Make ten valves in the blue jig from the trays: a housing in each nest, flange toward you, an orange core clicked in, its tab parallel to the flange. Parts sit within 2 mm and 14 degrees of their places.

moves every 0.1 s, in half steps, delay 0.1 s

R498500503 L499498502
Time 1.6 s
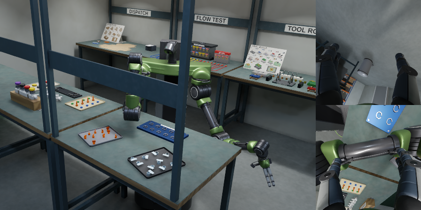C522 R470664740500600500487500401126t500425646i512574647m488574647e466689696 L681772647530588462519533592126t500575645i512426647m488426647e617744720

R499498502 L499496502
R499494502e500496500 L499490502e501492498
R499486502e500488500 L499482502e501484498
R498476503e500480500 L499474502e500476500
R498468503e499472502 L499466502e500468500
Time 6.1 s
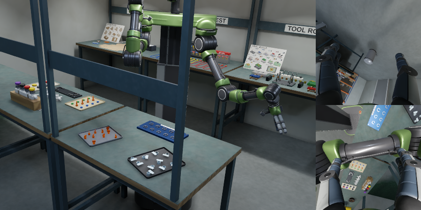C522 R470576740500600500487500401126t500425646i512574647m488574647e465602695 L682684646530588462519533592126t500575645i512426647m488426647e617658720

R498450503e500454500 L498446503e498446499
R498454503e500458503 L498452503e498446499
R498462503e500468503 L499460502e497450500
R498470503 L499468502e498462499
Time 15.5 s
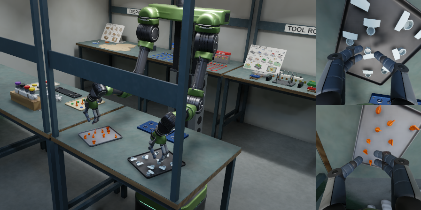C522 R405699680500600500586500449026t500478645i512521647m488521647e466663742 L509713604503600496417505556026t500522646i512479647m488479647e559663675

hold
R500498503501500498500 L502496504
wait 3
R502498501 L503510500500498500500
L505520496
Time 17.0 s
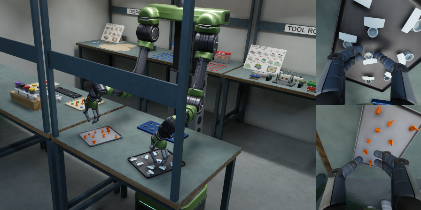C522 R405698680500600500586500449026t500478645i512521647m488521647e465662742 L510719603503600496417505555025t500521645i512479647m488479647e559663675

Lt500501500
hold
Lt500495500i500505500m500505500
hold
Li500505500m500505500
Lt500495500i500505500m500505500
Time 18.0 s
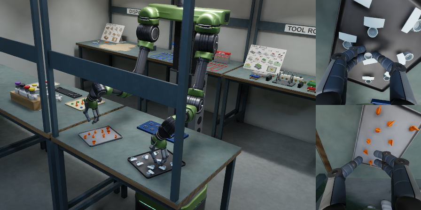C522 R405698680500600500586500449026t500478645i512521647m488521647e465662742 L510719603503600496417505555014t500516645i512486646m488484647e559663675

L498460513498502499500
L491446536500504497500
L483444571499510494500
L473452612499514492500
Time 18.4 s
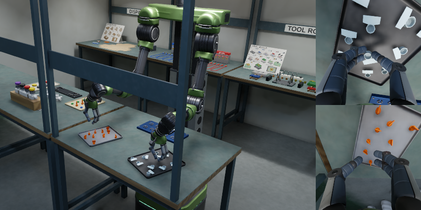C522 R405698680500600500586500449026t500478645i512521647m488521647e465662742 L509712606504600495418506556012t500515645i512488646m488484647e559663676

L467468641497516490500
L462482658497518490500
L461492662497518490500
L461498662497520490500
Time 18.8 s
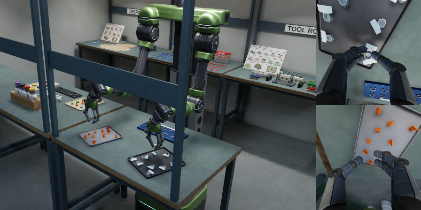C522 R405698680500600500586500449026t500478645i512521647m488521647e466662742 L504707625508599493423511562012t500515645i512488646m488484647e561667689

L463500663497520490500
L461500662497520490500
L461500662496518492500
L463500661496518492500
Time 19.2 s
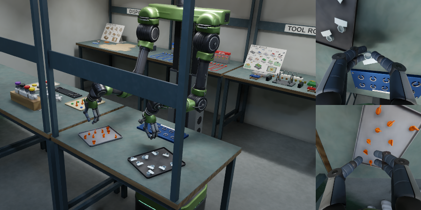C522 R405698680500600500586500449026t500478645i512521647m488521647e465662742 L498707652513599489431517571012t500515645i512488646m488484647e567669701

L464500662497518493500
L463500663497518493500
L463504663496518492500
L461510662496520492500
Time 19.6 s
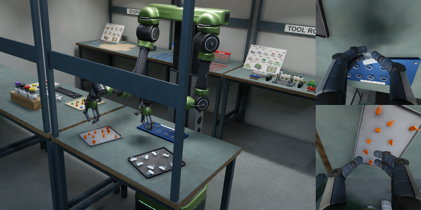C522 R405698680500600500586500449026t500478645i512521647m488521647e465662742 L491707683517597484441523577012t500515645i512488646m488484647e571669705

L466518646496518492500
L471526618496514495500
L481526580500510497500
L491518543
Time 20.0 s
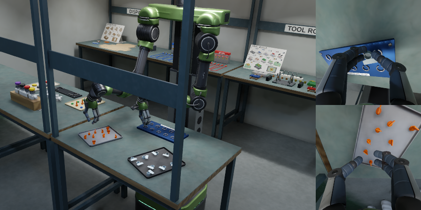C522 R405698680500600500586500449026t500478645i512521647m488521647e465662742 L486709704519596479449528582012t500515645i512488646m488484647e569669706

L497508518
hold
L502500501500500500500
hold
hold
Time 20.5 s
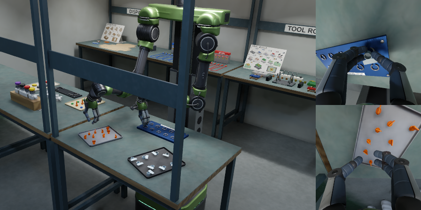C522 R405698680500600500586500449026t500478645i512521647m488521647e465662742 L485712709519596479452528583012t500515645i512488646m488484647e568669706

L500510503
L500520503498502499500
L499522504
L499516504502502501500
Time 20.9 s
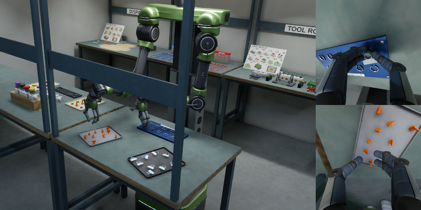C522 R405698680500600500586500449026t500478645i512521647m488521647e465662742 L485714709520596478452529583012t500515645i512488646m488484647e568669706

L502508501507500510500t500498500m500506498
L507504497516500519500
L509502494523500526500
L511502495525500530500
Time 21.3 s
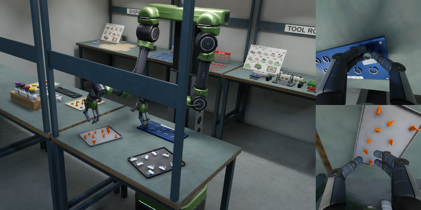C522 R405698680500600500586500449026t500478645i512521647m488521647e465662742 L485715709514598483451522585012t500515645i512488646m488484647e570669706

L508502496520500524500
hold
hold
hold
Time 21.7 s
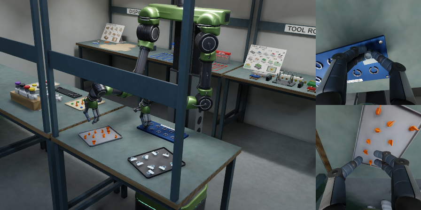C522 R405698680500600500586500449026t500478645i512521647m488521647e465662742 L486715709502600493449507586013t500516645i512488646m488485646e578669707

hold
L502500501
hold
hold
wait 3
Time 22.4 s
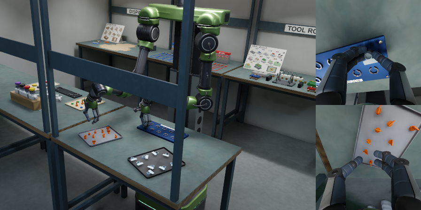C522 R405698680500600500586500449026t500478645i512521647m488521647e465662742 L486715709502600494449506586013t500516646i512488646m488485646e579669707

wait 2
Lm500503499
Lt500499500m500501500
Lt500501500i500499500m500499500
Lt500503500i500497500m500497500
Lt500504500i500496500m500496500
Lt500504500i500496500m500496500
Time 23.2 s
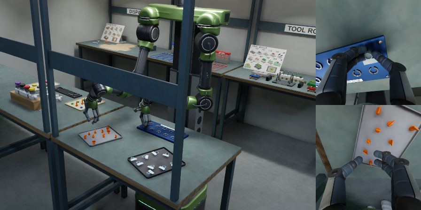C522 R405698680500600500586500449026t500478645i512521647m488521647e465662742 L486715709502600494449506586015t500518646i512487646m488484646e579669707

L502498501i500495500m500498500
hold
Li500497501
hold
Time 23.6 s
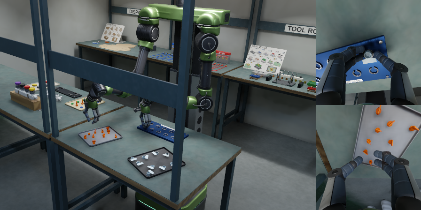C522 R405698680500600500586500449026t500478645i512521647m488521647e465662742 L486715709502600494449506586022t500521646i512483646m488481646e579669707

L502494501m500499501
L500474500i500499500
L500458500
L500462500
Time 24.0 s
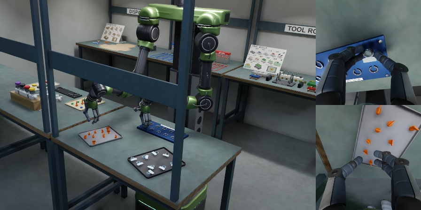C522 R405698680500600500586500449026t500478645i512521647m488521647e465662742 L486714709502600494449506586024t500521646i512480647m488480647e579669707

L502476501
hold
hold
hold
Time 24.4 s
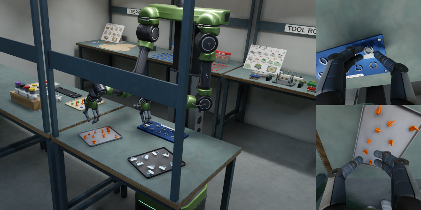C522 R405698680500600500586500449026t500478645i512521647m488521647e465662742 L486709709502600494449506586025t500521646i512480647m488480647e578669707

L502500501
R502494501 L502496501
R502484501e500486500 L502486501e500486500
R502468501e500468500 L502468501e500468500
R502450501e500452500 L502452501e500452500
R502438501e498446499 L502438501e498446499
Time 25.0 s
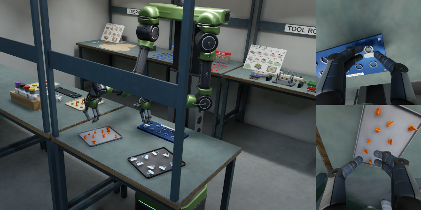C522 R405696680500600500586500449026t500478645i512521647m488521647e465661742 L486707709502600494449506586025t500521646i512480647m488480647e578667706

R502434501e500444497 L502436501e497446500
R502436501e500444497 L502436501e497446500
R502440501e498444499 L502442501e498446499
R502444501e500446500 L502446501e500446500
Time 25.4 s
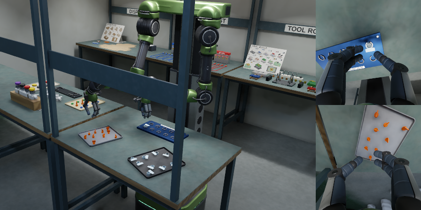C522 R405686680500600500586500449026t500478645i512521647m488521647e465651742 L486697709502600494449506586025t500521646i512480647m488480647e578658706

R502444501e500446500 L502446501e500446500
R502448501e500446500 L502448501e500446500
R502446501e500446500 L502446501e500446500
R502446501e500446500 L502446501e500446500
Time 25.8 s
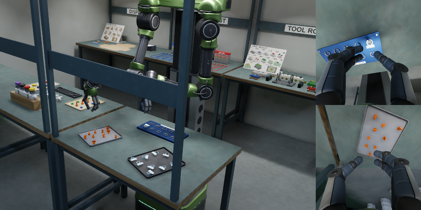C522 R405678680500600500586500449026t500478645i512521647m488521647e465642742 L485689709502600494449506586025t500521646i512480647m488480647e577649706

R502448501e500446500 L502448501e500446500
R502458501e502446501 L502458501e502446501
R502472501e502462501 L502474501e503462500
hold
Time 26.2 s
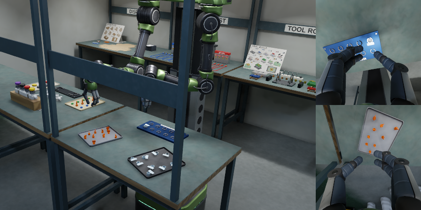C522 R405669680500600500586500449026t500478645i512521647m488521647e465633742 L485680709502600494449506586025t500521646i512480647m488480647e578640706

hold
hold
L502506480499506502500t500501500i500499500m500499500
L505516452499514502500
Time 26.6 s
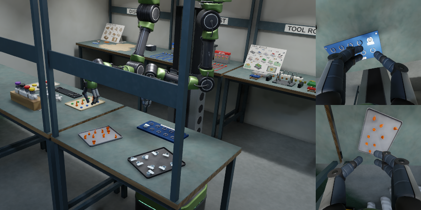C522 R405667680500600500586500449026t500478645i512521647m488521647e465631742 L485678709502600494449506586025t500521646i512480647m488480647e578638706

L507534409498526503500
L507548374496534505500
L508556353495540506500
L510560344495542506500
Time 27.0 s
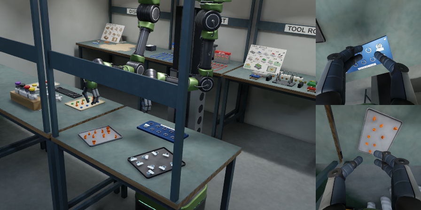C522 R405667680500600500586500449026t500478645i512521647m488521647e465631742 L486684693499600492462506592026t500522646i512479647m488479647e576638707

L511560342498544506500
L510560339498544506500
L510560339495544506500
L510558339495544506500
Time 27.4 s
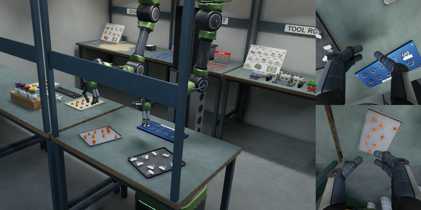C522 R405667680500600500586500449026t500478645i512521647m488521647e465631742 L487695666493599493486506599026t500522646i512479647m488479647e567637702

L512548341493544510500
L510534339491544513500
L510530339494544508500
L510534344500542503500
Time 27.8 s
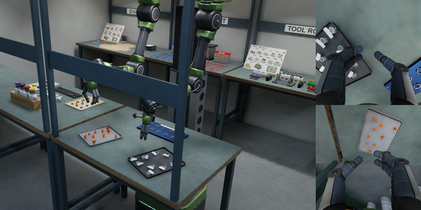C522 R405667680500600500586500449026t500478645i512521647m488521647e465631742 L488702643486599493508508599026t500522646i512479647m488479647e556635689

L509550368503536500500
R502500501 L507564401502530501500
L506552445
hold
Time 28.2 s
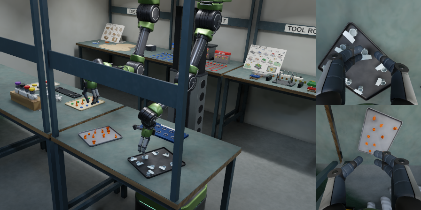C522 R405667680500600500586500449026t500478645i512521647m488521647e465631742 L489712618482598498531508595026t500522646i512479647m488479647e544625669

hold
hold
L502498504
hold
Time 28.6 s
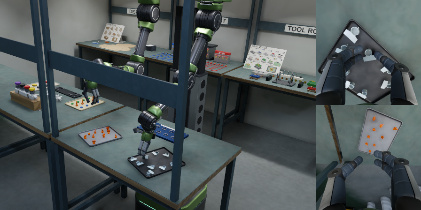C522 R405667680500600500586500449026t500478645i512521647m488521647e466631742 L489714616482598497533508594026t500522646i512479647m488479647e541622664

L500506500
L497516500
R502498501 L498522503
L499522504
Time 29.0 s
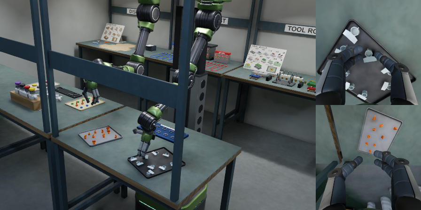C522 R405667680500600500586500449026t500478645i512521647m488521647e466631742 L489716616482598497532508594026t500522646i512479647m488479647e540621663

L500516503
hold
hold
hold
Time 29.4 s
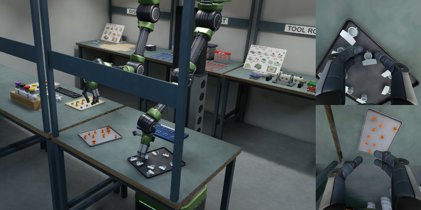C522 R405667680500600500586500449026t500478645i512521647m488521647e466631742 L488718617482598497533508594026t500522646i512479647m488479647e538618661

hold
L502498501t500496500i500504500m500506500
L502496501t500495500i500505500
L502484501i500505500m500506500
L501470506498498499500t500495500i500505500m500506499
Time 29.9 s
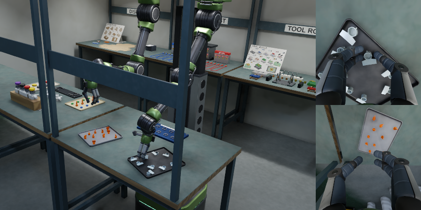C522 R405667680500600500586500449026t500478645i512521647m488521647e466631742 L488718616482598498533508594021t500520646i512481647m488482647e538618661

L503454527497492500500t500499500i500501500m500502499
L506446556496484499500t500496498i500502499m500504498
L510450601491470499500t500496498i500502499
L514458641488460499500t500495498i500503499m500505499
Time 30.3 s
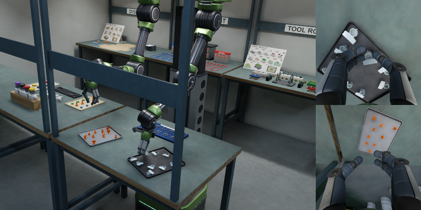C522 R405667680500600500586500449026t500478645i512521647m488521647e466631742 L488712619483598496529509595015t500517646i512485647m488485647e544625669

L517474668487452498500
L517486678487450498500
L516494679488448496500m500506498
L517498678488448496500
